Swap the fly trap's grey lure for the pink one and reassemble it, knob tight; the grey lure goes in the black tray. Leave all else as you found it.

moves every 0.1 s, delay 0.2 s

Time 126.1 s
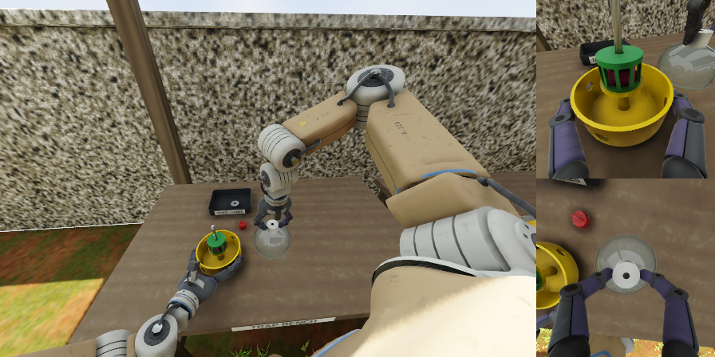C536 R502614345496598520598500519034t500475646i500526646e550518342 L462627328523529593597500476126t500567647i500424646e413562245 E459535

Rt500508497i500487496
R500497498t500511496i500483495
R500492498
R499484498t500511497i500483495
R498472498
R495461497
R489452495
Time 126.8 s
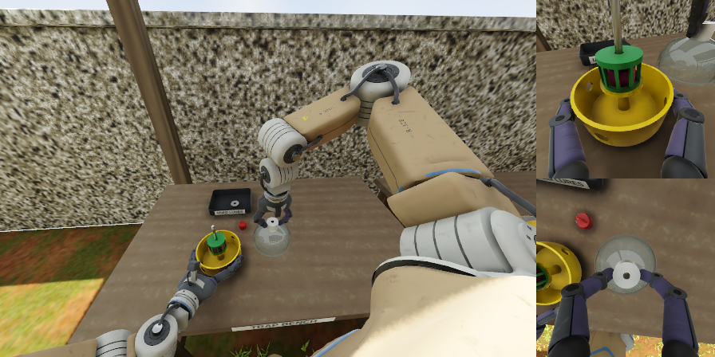C536 R502611345496598520598500519031t500477646i500525646e550517341 L462627328523529593597500476126t500567647i500424646e413562245 E459535

R483448492e491466481
R477449490e484463476
R471452489e478467475
R466458487e472471473
R461463485e466476472
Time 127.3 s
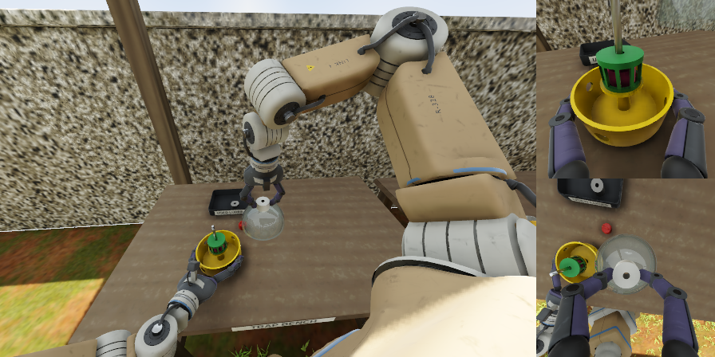C536 R494584342496598520598500519031t500477646i500525646e549501333 L462627328523529593597500476126t500567647i500424646e412563245 E459535

R455472483
R452484482
R455506483
R462525486
R475537490
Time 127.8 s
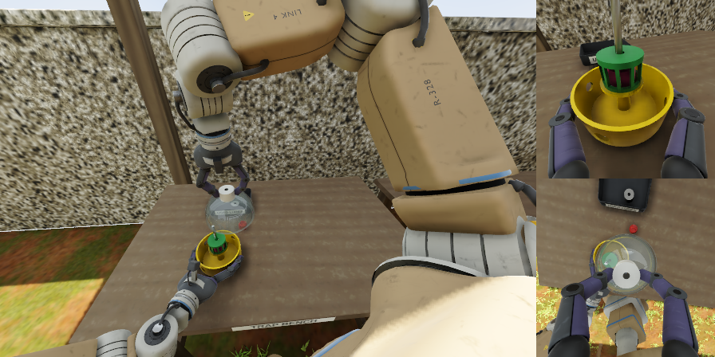C535 R471571335496598520598500519031t500477646i500525646e530491319 L462627329523529593597500476126t500567647i500424646e413563246 E459535

R487540494
R496530497
R500519498
R501508499
R501503499
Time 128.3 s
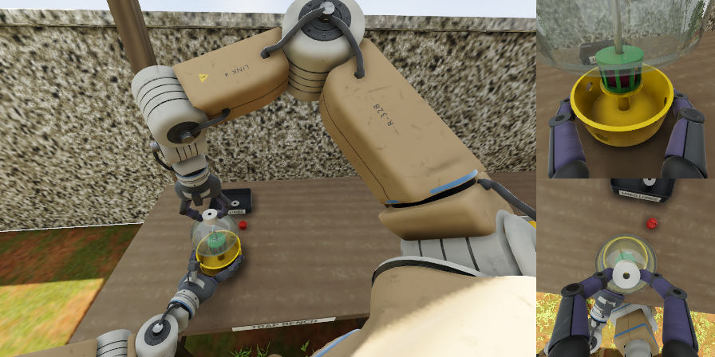C536 R461588331496598520598500519031t500477646i500525646e515500320 L462627328523529593597500476126t500567647i500424646e413563245 E459535

hold
hold
hold
R501500499
R500501498
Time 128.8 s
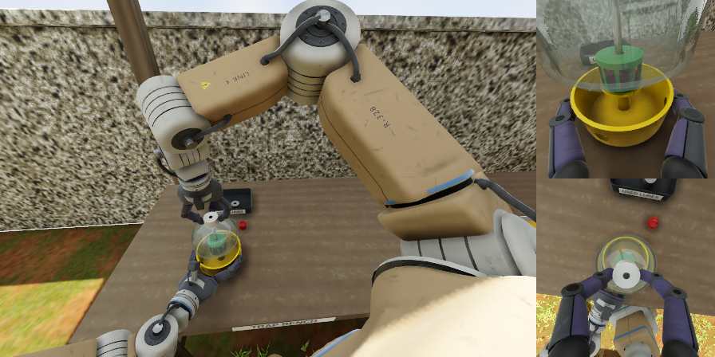C535 R461590331496598520598500519031t500477646i500525646e515502321 L462627328523529593597500476126t500567647i500424646e413563245 E459535

R500502498
R500503498
R501503499
R501503499
R501502499
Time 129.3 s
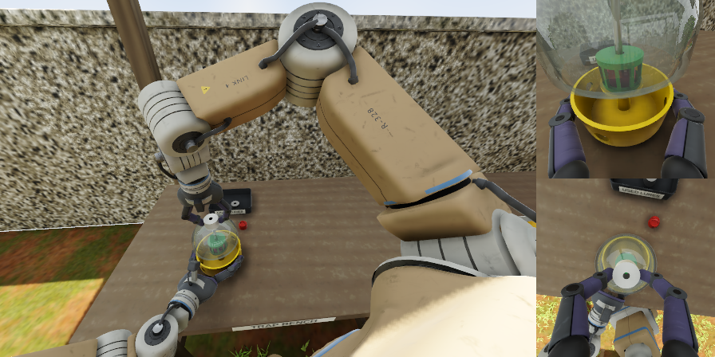C535 R461592331496598520598500519031t500477646i500525646e514502322 L462627328523529593597500476126t500567647i500424646e413563245 E459535

R500502499
R500502498
hold
hold
R501498499
